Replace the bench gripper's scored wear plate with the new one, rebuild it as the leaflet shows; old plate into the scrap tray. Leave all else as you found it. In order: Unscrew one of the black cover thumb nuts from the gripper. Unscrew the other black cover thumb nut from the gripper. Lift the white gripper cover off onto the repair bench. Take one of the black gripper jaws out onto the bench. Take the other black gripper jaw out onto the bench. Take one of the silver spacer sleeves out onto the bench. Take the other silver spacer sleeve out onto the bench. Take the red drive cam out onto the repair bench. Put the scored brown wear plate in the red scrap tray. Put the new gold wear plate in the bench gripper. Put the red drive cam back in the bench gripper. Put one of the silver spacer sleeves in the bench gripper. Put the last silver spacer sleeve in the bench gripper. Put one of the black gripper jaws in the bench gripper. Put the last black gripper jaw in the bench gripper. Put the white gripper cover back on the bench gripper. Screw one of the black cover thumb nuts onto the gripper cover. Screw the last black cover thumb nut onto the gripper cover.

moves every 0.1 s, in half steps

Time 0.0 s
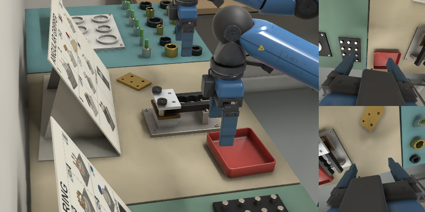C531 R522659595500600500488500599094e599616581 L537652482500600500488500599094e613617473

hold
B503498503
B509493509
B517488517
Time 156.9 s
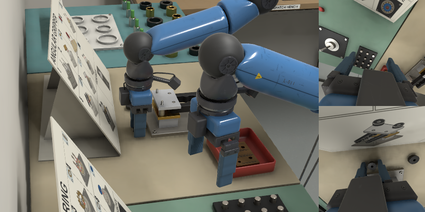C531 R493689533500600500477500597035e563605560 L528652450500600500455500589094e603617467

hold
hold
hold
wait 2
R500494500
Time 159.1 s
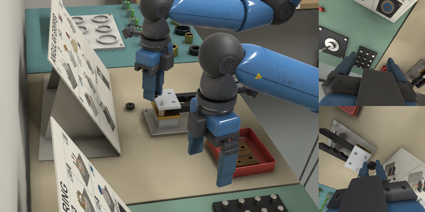C531 R502664535500600500455499411024e575614565 L528652450500600500455500589094e603617467

R532488506502396500500
R528506506502408500500
R518522505500428500500
R508518502500460500500
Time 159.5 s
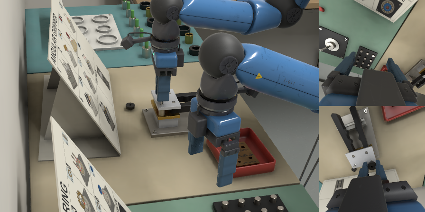C531 R507665536500600500513500401024e581616566 L528652450500600500455500589094e603617467

hold
hold
hold
R502502500
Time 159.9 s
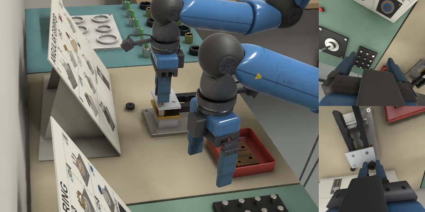C531 R507666536500600500518500402024e581616566 L528652450500600500455500589094e603617467

R502506500
R502510500
R500510500
R500510500
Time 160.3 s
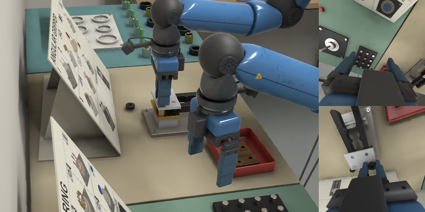C531 R507668536500600500518500402024e581617566 L528652450500600500455500589094e603617467

R500510500
hold
hold
R502500500500546500500
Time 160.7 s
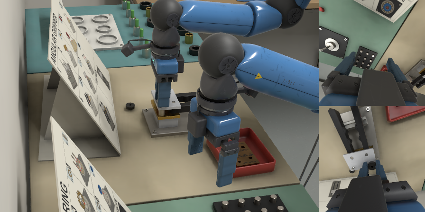C531 R507670536500600500513500401024e581617566 L528652450500600500455500589094e603617467

R502500500498592500500
R502500500498606500500
R502500500500608500500
R502500500500610500500
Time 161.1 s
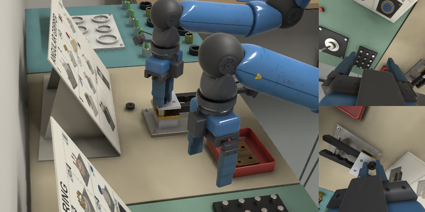C531 R507670536500600500436500423024e581617566 L528652450500600500455500589094e603617467

R500500500498608500500
R500500500500608500500
R500500500500610500500
R500500500500608500500
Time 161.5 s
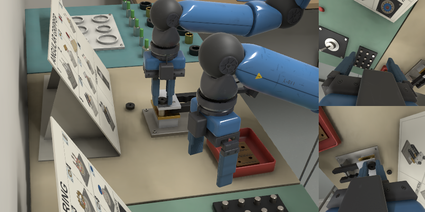C531 R507670536500600500400500496024e581617566 L528652450500600500455500589094e603617467

R500500500500608500500
R500500500500610500500
R500500500500608500500
R500500500500608500500
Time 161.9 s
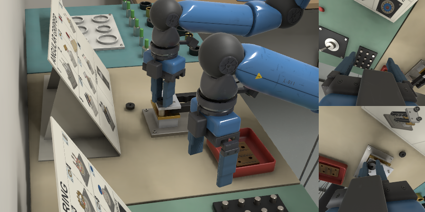C531 R507670536500600500430500571024e581617566 L528652450500600500455500589094e603617467

R500500500500608500500
R500500500500608502500
R500500500500610502500
R500500500500610500500
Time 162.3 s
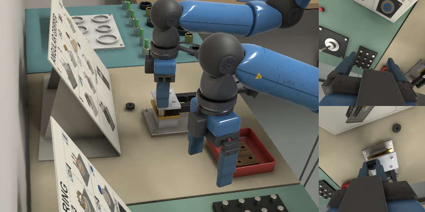C531 R507670536500600500496500600024e581617566 L528652450500600500455500589094e603617467

R500500500500608500500
R500500500500608500500
R500500500500608500500
R500500500500608500500
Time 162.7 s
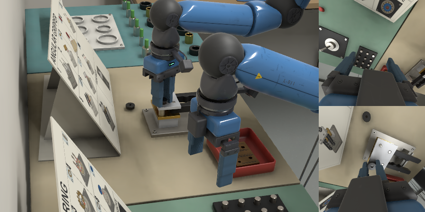C531 R507670536500600500572500570024e581617566 L528652450500600500455500589094e603617467

R500500500500608500500
R500500500500608500500
R500500502500608500500
R500500502500608500500
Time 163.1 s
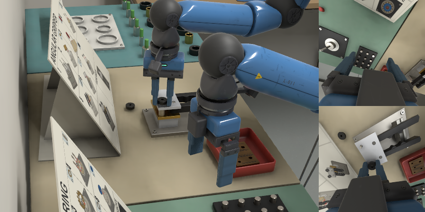C531 R507670536500600500599500484024e581617566 L528652450500600500455500589094e603617467

R500500500500610500500
R500500500500610500500
R500500500500600500515
R500500500500562500511
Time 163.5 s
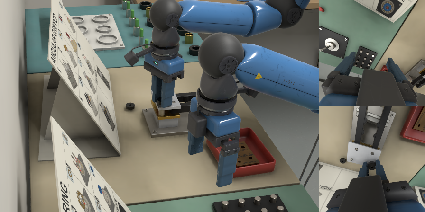C531 R507670536500600500560500420024e581617566 L528652450500600500455500589094e603617467

hold
hold
R502500500500500500500
hold
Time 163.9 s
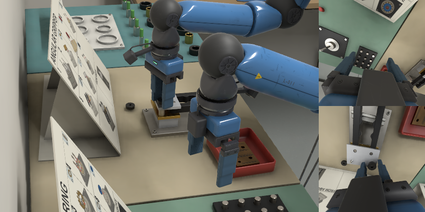C531 R507670536500600500556500417035e581617566 L528652450500600500455500589094e603617467

R500500502500492500500
R500498500500452500500
R500498500500410500500
R500498500500392500500
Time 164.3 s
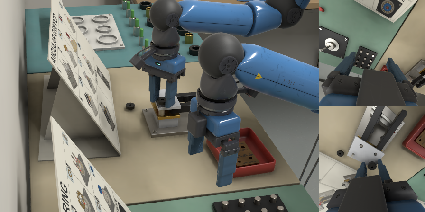C531 R507670536500600500588500452035e581617566 L528652450500600500455500589094e603617467

R500500500500390500500
R500500500500390500500
R500500500500388500500
R502498500500388500500
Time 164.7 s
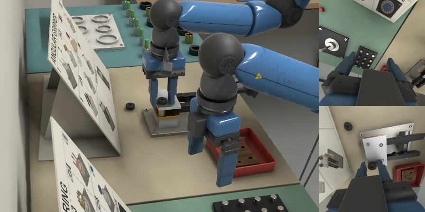C531 R507670536500600500597500525035e581617566 L528652450500600500455500589094e603617467

R502498500500390500500
R500500500500390500500
R500500500500390500500
R500500500500390500500
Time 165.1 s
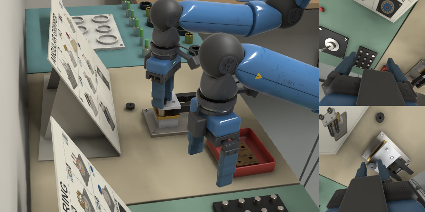C531 R507670536500600500536500593035e581617566 L528652450500600500455500589094e603617467

R500500500500388500500
R500500500500388500500
R500498500500390500500
R502498500500390500500
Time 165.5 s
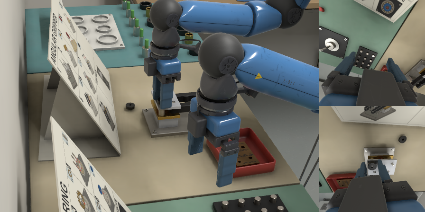C531 R507670536500600500453500588035e581617566 L528652450500600500455500589094e603617467

R502500500500390500500
R500500500500388500500
R500500500500388500500
R500498502500390500500
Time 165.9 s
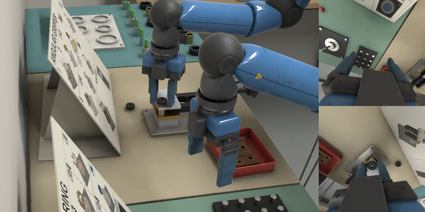C531 R507670536500600500405500532035e581617566 L528652450500600500455500589094e603617467

R500500502500390500500
R500500500500388500500
R500498500500398500465
R500498500500438502500
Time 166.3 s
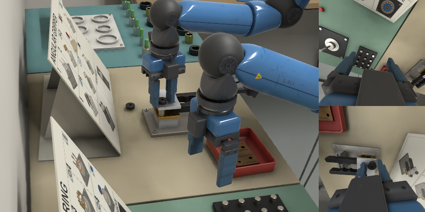C531 R507670536500600500415500447035e581617566 L528652450500600500455500589094e603617467

R500500500500478502500
hold
hold
hold
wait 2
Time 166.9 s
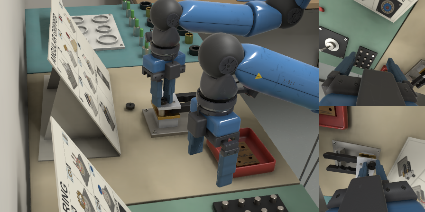C531 R507670536500600500418500443024e581617567 L528652450500600500455500589094e603617467

R502500500500548500500
R502500500500596500500
R502500500500610500500
R502500500500610500500
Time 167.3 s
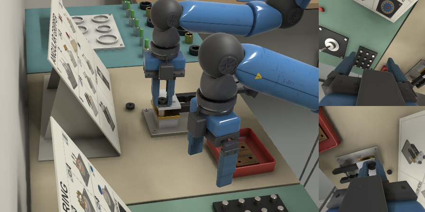C531 R507670536500600500400500497024e581617567 L528652450500600500455500589094e603617467

R500500500500610500500
R500500500500610500500
R500500500500612500500
R500500500500612500500
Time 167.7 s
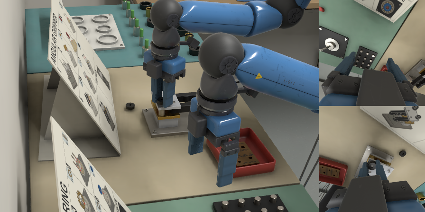C531 R507670536500600500433500574024e581617566 L528652450500600500455500589094e603617467

R500500500500610500500
R500500500500610500500
R500500500500610500500
R500500500500612500500
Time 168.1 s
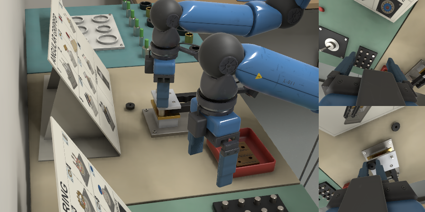C531 R507670536500600500511500599024e581617566 L528652450500600500455500589094e603617467

R500500500500612500500
R500500500500612500500
R500500502500610500500
R500500502500610502500
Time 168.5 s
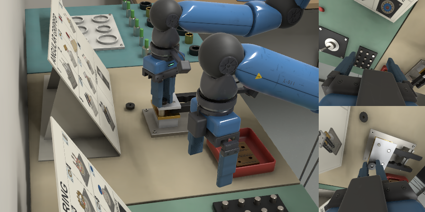C531 R507670536500600500582500557024e581617566 L528652450500600500455500589094e603617467

R500500502500612502500
R500500502500612500500
R500500502500610500500
R500500502500610500500
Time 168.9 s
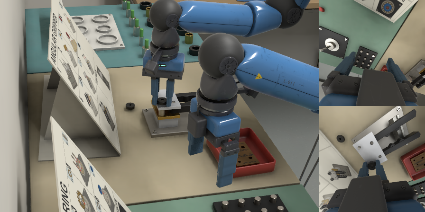C531 R507670536500600500597500475024e581617566 L528652450500600500455500589094e603617467

R502500502500612500500
R502500502500604500515
R502500502500564500511
hold
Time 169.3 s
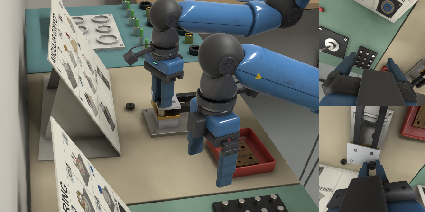C531 R507670536500600500560500420024e581617566 L528652450500600500455500589094e603617467

hold
R500498500500492500500
R500498498500452500500
R500500498500410500500
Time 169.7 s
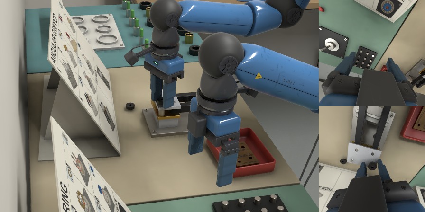C531 R507670536500600500563500422035e581617566 L528652450500600500455500589094e603617467

R500500500500394500500
R500498500500390500500
R500498500500388500500
R500500500500388500500
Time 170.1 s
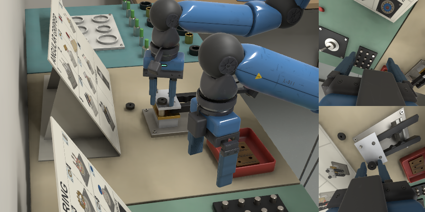C531 R507670536500600500600500503035e581617566 L528652450500600500455500589094e603617467

R500500500500390500500
R500500500500390500500
R502500500500390500500
R502500500500390500500
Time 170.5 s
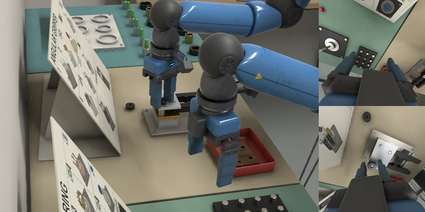C531 R507670536500600500571500570035e581617566 L528652450500600500455500589094e603617467

R500498500500388500500
R500498500500388500500
R500500500500390500500
R500500500500390500500
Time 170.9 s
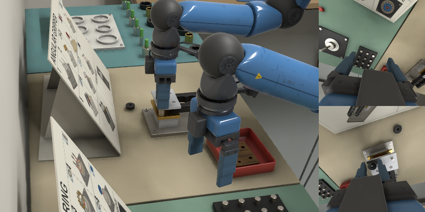C531 R507670536500600500483500598035e581617566 L528652450500600500455500589094e603617467

R500500502500390500500
R502498502500388500500
R502498500500388500500
R500500500502390500500
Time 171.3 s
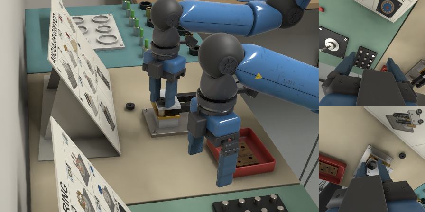C531 R507670536500600499420500560035e581617567 L528652450500600500455500589094e603617467

R500500500502390500500
R500500500500390500500
R500500500500388500500
R500500500500396500465
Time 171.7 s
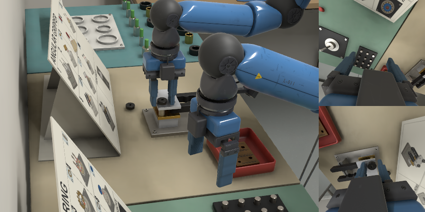C531 R507670536500600500405500468035e581617566 L528652450500600500455500589094e603617467

R500498500500438500500
R500498500500480500500
hold
R502500500500500500500
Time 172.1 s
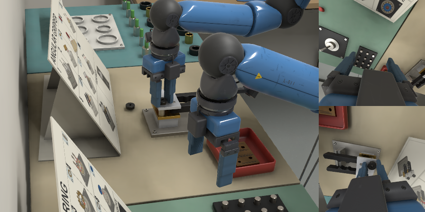C531 R507670536500600500417500444028e581617566 L528652450500600500455500589094e603617467

hold
hold
hold
hold
R502500500500548500500
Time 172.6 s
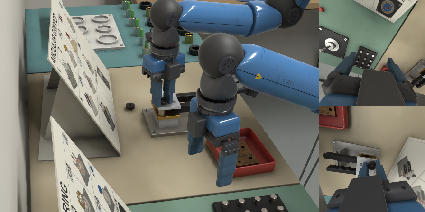C531 R507670536500600500414500448024e581617566 L528652450500600500455500589094e603617467

R502500500500594500500
R502500500500608500500
R500500500500610500500
R500500500500612500500
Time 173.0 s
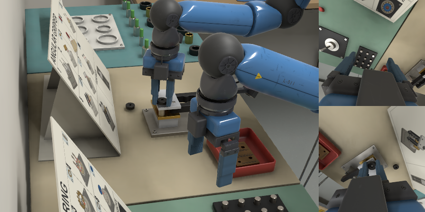C531 R507670536500600500402500518024e581617566 L528652450500600500455500589094e603617467

R500500500500612500500
R500500500500610500500
R500500500500610500500
R500500500500612500500
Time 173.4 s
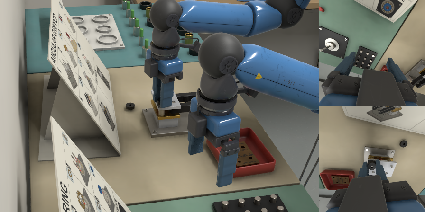C531 R507670536500600500459500591024e581617566 L528652450500600500455500589094e603617467

R500500500500612500500
R500500500500610500500
R500500500500610500500
R500500500500612500500
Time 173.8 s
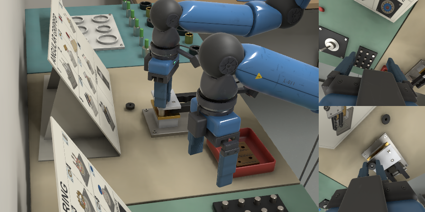C531 R507670536500600500532500595024e581617566 L528652450500600500455500589094e603617467

R500500500500612500500
R500500502500610500500
R500500502500610500500
R500500502500612500500
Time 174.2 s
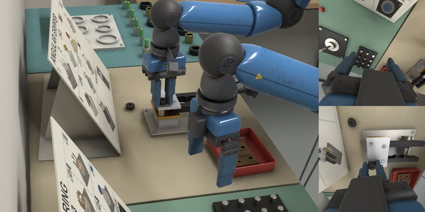C531 R507670536500600500596500528024e581617566 L528652450500600500455500589094e603617467

R500500502500612500500
R500500502500612500500
R500500502500610500500
R502500502500610500500
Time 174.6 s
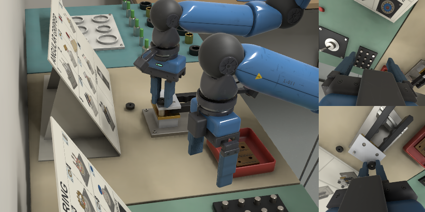C531 R507670536500600500589500454024e581617566 L528652450500600500455500589094e603617467

R502500502500602500515
R502500502500564500511
hold
hold
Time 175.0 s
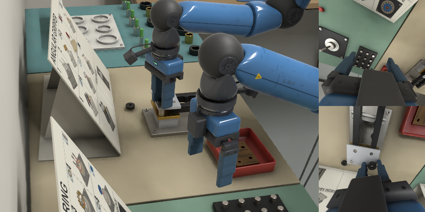C531 R507670536500600500556500417038e581617567 L528652450500600500455500589094e603617467

hold
R500500500500500500500
R500500498500492500500
R500498498500452500500
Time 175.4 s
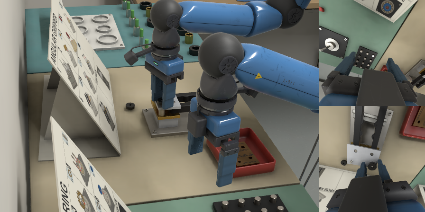C531 R507670536500600500563500422035e581617567 L528652450500600500455500589094e603617467

R500498500500410500500
R500500500500392500500
R500500500500390500500
R500498500500390500500
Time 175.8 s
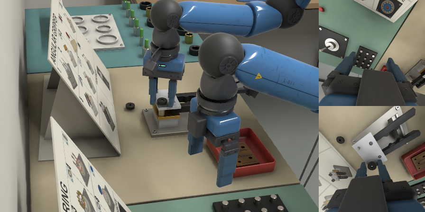C531 R507670536500600500600500492035e581617566 L528652450500600500455500589094e603617467

R500498500500388500500
R500500500500390500500
R500500500500390500500
R502500500500388500500
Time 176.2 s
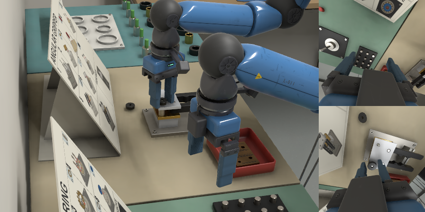C531 R507670536500600500571500570035e581617566 L528652450500600500455500589094e603617467

R502500500500388500500
R500500500500390500500
R500498500500390500500
R500498500502390500500
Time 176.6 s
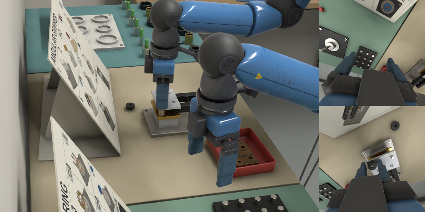C531 R507670536500600500494500600035e581617567 L528652450500600500455500589094e603617467

R500500500502390500500
R500500500500388500500
R500500500500388500500
R502500502500390500500
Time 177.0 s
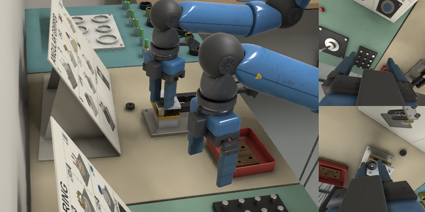C531 R507670536500600500420500560035e581617566 L528652450500600500455500589094e603617467

R502500500500390500500
R500498500500390500500
R500498500500388500500
R500500500500388500500
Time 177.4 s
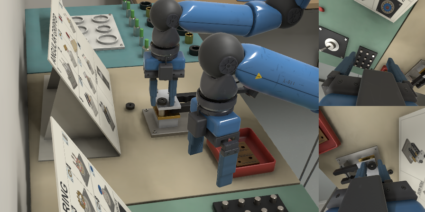C531 R507670536500600500402500479035e581617566 L528652450500600500455500589094e603617467

R500500500500396500465
R500500500500438500500
R502500500500480500500
hold
